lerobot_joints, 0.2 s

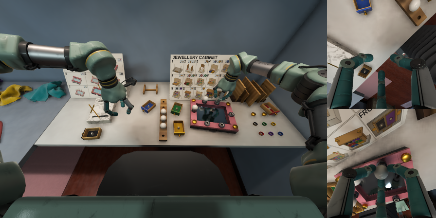R joints 94 42 -108 67 -108 91 -33, 599 -356 887, 0 0 -100, -86 -50 0, 30, tips 0 -23 146, 20 11 147, -20 11 146. L joints 115 42 -113 120 -104 91 -65, 424 191 988, 0 0 -100, -35 -94 0, 46, tips 0 31 146, 26 -15 146, -27 -15 146. Torso joints 349. Base. Head 0 50. Camera 104 -1 1379, 64 0 -77, 0 -100 0
{"right_j1.pos": 94.0, "right_j2.pos": 41.6, "right_j3.pos": -108.1, "right_j4.pos": 67.0, "right_j5.pos": -108.5, "right_j6.pos": 91.5, "right_j7.pos": -33.4, "right_grip.pos": 21, "right_thumb_x.pos": 0.0, "right_thumb_y.pos": -23.4, "right_thumb_z.pos": 146.4, "right_index_x.pos": 20.0, "right_index_y.pos": 11.3, "right_index_z.pos": 146.5, "right_middle_x.pos": -20.2, "right_middle_y.pos": 10.7, "right_middle_z.pos": 146.2, "left_j1.pos": 114.7, "left_j2.pos": 42.3, "left_j3.pos": -112.6, "left_j4.pos": 119.9, "left_j5.pos": -104.1, "left_j6.pos": 91.2, "left_j7.pos": -64.8, "left_grip.pos": 32, "left_thumb_x.pos": 0.0, "left_thumb_y.pos": 31.3, "left_thumb_z.pos": 146.2, "left_index_x.pos": 26.5, "left_index_y.pos": -15.1, "left_index_z.pos": 146.4, "left_middle_x.pos": -26.8, "left_middle_y.pos": -15.4, "left_middle_z.pos": 146.2, "t1.pos": 349.4, "forward.pos": 0.0, "left.pos": 0.0, "turn_left.pos": 0.0, "pan.pos": -0.1, "tilt.pos": 50.0}

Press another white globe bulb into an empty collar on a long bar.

{"right_j1.pos": 92.8, "right_j2.pos": 41.6, "right_j3.pos": -107.9, "right_j4.pos": 66.8, "right_j5.pos": -108.6, "right_j6.pos": 90.4, "right_j7.pos": -33.0, "right_grip.pos": 9, "right_thumb_x.pos": 0.0, "right_thumb_y.pos": -4.3, "right_thumb_z.pos": 137.3, "right_index_x.pos": -2.5, "right_index_y.pos": -1.7, "right_index_z.pos": 133.5, "right_middle_x.pos": 2.4, "right_middle_y.pos": -2.3, "right_middle_z.pos": 133.2, "left_j1.pos": 114.7, "left_j2.pos": 42.3, "left_j3.pos": -112.6, "left_j4.pos": 119.9, "left_j5.pos": -104.1, "left_j6.pos": 91.2, "left_j7.pos": -64.8, "left_grip.pos": 32, "left_thumb_x.pos": 0.0, "left_thumb_y.pos": 30.8, "left_thumb_z.pos": 146.2, "left_index_x.pos": 27.2, "left_index_y.pos": -15.8, "left_index_z.pos": 146.3, "left_middle_x.pos": -26.9, "left_middle_y.pos": -15.6, "left_middle_z.pos": 146.1, "t1.pos": 349.4, "forward.pos": 0.0, "left.pos": 0.2, "turn_left.pos": 0.0, "pan.pos": -0.2, "tilt.pos": 50.0}
